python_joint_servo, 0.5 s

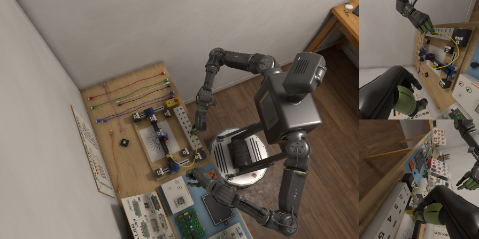R joints 49 43 -65 118 60 -42 -49, 452 -26 101, 62 20 -76, -23 97 7, 0, tips 14 41 126, 16 54 126, 6 44 67, -10 41 60, -22 40 54. L joints 58 64 -44 107 93 -57 -70, 533 248 245, 67 0 -74, 0 100 0, 12, tips 15 -28 124, 15 -66 126, 7 -43 74, -10 -40 66, -21 -39 60. Torso joints 465. Base. Camera 645 416 1424, -9 -37 -92, -98 17 3
right.servo_j([0.860, 0.758, -1.139, 2.055, 1.054, -0.741, -0.861])
right.gripper.move(0.000)
right.move_thumb(0.014, 0.041, 0.126)
right.move_index(0.016, 0.054, 0.126)
right.move_middle(0.006, 0.044, 0.067)
right.move_ring(-0.010, 0.041, 0.060)
right.move_little(-0.022, 0.040, 0.054)
left.servo_j([1.018, 1.120, -0.771, 1.870, 1.631, -0.997, -1.223])
left.gripper.move(0.012)
left.move_thumb(0.015, -0.028, 0.124)
left.move_index(0.015, -0.066, 0.126)
left.move_middle(0.007, -0.043, 0.074)
left.move_ring(-0.010, -0.040, 0.066)
left.move_little(-0.021, -0.039, 0.060)
torso.move(0.465)
base.move(0.000, 0.000, 0.000)

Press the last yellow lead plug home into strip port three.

right.servo_j([0.861, 0.762, -1.139, 2.050, 1.063, -0.738, -0.870])
right.move_thumb(0.016, 0.053, 0.123)
right.move_index(0.018, 0.046, 0.124)
right.move_little(-0.021, 0.040, 0.054)
left.move_middle(0.006, -0.044, 0.074)
left.move_little(-0.022, -0.039, 0.059)
